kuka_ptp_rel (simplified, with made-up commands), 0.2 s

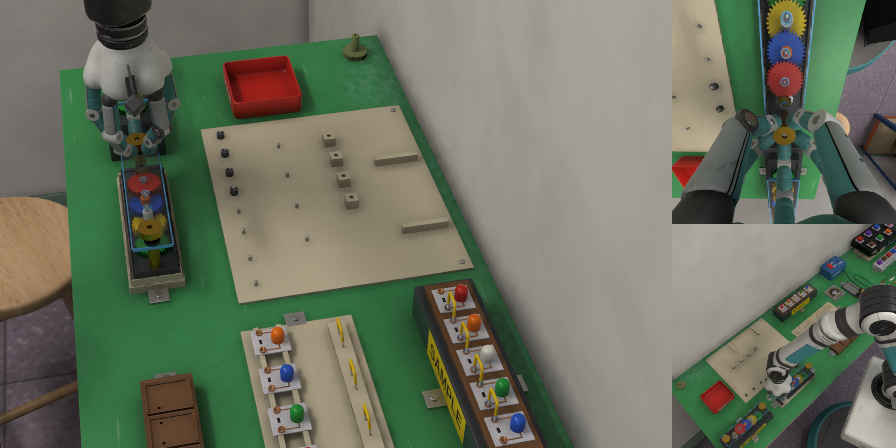R joints -19 19 128 0 33 -88, 442 134 79, 0 0 -100, -30 95 0, 21, tips 0 -18 147, 18 -7 147, 11 15 147, -10 15 146, -18 -6 146. Torso joints 668. Base. Camera 64 -922 904, 41 63 -66, 85 -53 1

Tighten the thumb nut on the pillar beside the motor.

PTP_REL {A1 0.04, A2 0.11, A3 -0.13, A4 0.11, A5 0.21, A6 21.84}
GRIP(6.0)
SET_ring({ring_x 0.0, ring_y -0.2, ring_z 0.9})
